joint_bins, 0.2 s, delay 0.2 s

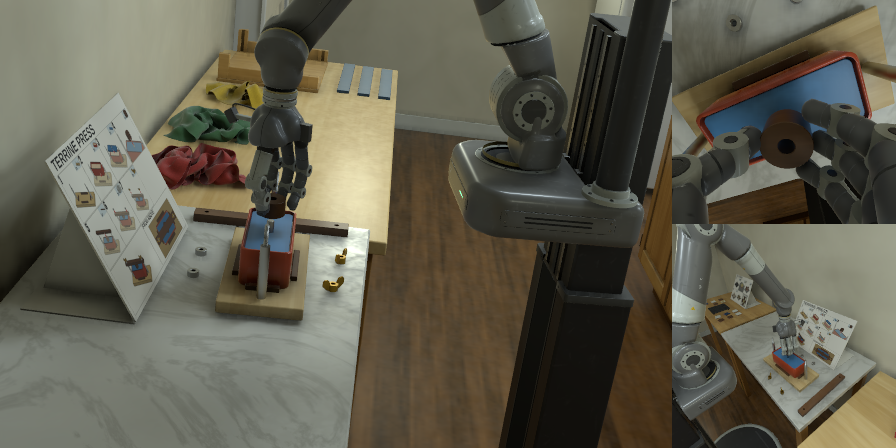R joints 3 20 -1 126 -11 41 104, 481 -28 998, -1 -1 -100, -48 -88 1, 42, tips 0 -31 176, 30 24 177, 0 34 179, -30 23 177. Torso joints 839. Base. Camera 499 1676 1654, -7 -92 -38, -99 4 11

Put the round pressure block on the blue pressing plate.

132 128 130 129 133 127 123 46 128 128 128 128 128 128 128 128 128 128 128 128 128 128 128 128
